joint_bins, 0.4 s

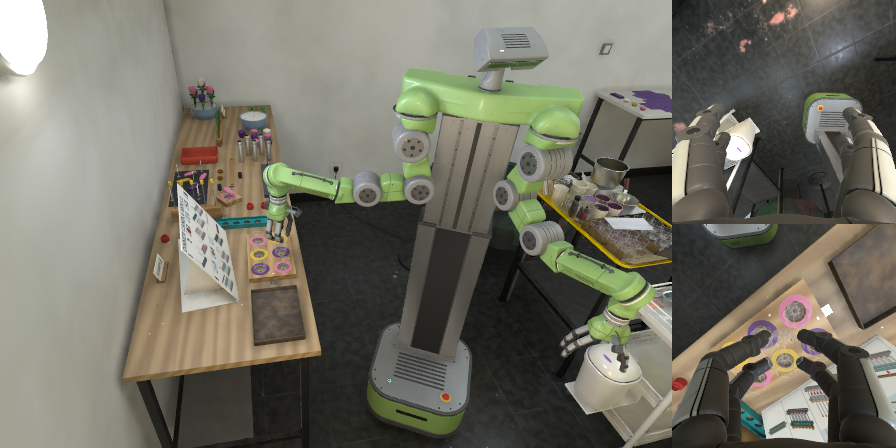R joints 74 -16 86 34 47 -130 -22, 202 -609 148, 1 0 -100, 100 -9 1, 28, tips 18 -21 146, 18 23 146, -18 22 147, -18 -22 146. L joints 36 -25 80 52 53 -138 107, 398 427 143, 0 0 -100, 0 -100 0, 126, tips 18 74 147, 18 -74 147, -18 -74 147, -18 74 147. Torso joints 815. Base. Camera 1355 -56 1122, -78 -23 -58, -31 95 4

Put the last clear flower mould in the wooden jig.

167 159 98 121 120 139 88 50 128 128 128 128 128 128 128 128 128 128 128 128 128 128 128 128 128 128 128 255 128 128 128 128 128 128 128 128 128 128 128 128 128 128 128 128
